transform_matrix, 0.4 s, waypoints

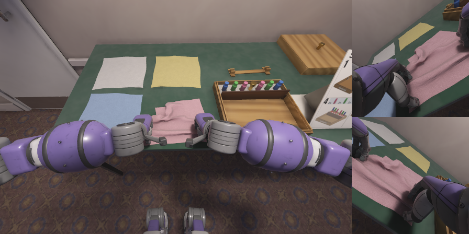R 394 -94 797, 0 0 -100, 100 7 0, 38, tips 15 21 124, 21 73 126, 4 73 125, -13 74 122. L 389 106 797, 0 0 -100, -100 -7 0, 54, tips 14 -12 125, 21 -81 126, 4 -81 126, -13 -82 122. Base. Head 0 58. Camera 156 0 1295, 53 0 -85, 0 -100 0
right matrix: -0.071 0.997 -0.001 0.394 0.997 0.071 -0.002 -0.094 -0.002 -0.001 -1.000 0.797; gripper: 0.038; thumb: 0.015 0.021 0.124; index: 0.021 0.073 0.126; middle: 0.004 0.073 0.125; ring: -0.013 0.074 0.122
left matrix: 0.066 -0.998 -0.004 0.389 -0.998 -0.066 0.001 0.106 -0.001 0.004 -1.000 0.797; gripper: 0.054; thumb: 0.014 -0.012 0.125; index: 0.021 -0.081 0.126; middle: 0.004 -0.081 0.126; ring: -0.013 -0.082 0.122
base: 0.000 0.000 0.000
head: -0.001 1.013

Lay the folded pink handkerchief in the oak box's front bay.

right matrix: -0.056 0.998 0.003 0.394 0.998 0.056 -0.002 -0.094 -0.002 0.003 -1.000 0.794; thumb: 0.015 0.020 0.124; index: 0.021 0.071 0.125
left matrix: 0.066 -0.998 -0.004 0.389 -0.998 -0.066 0.000 0.106 0.000 0.004 -1.000 0.793; gripper: 0.053; thumb: 0.015 -0.014 0.125; middle: 0.004 -0.080 0.125; ring: -0.013 -0.081 0.122
head: 0.008 1.010
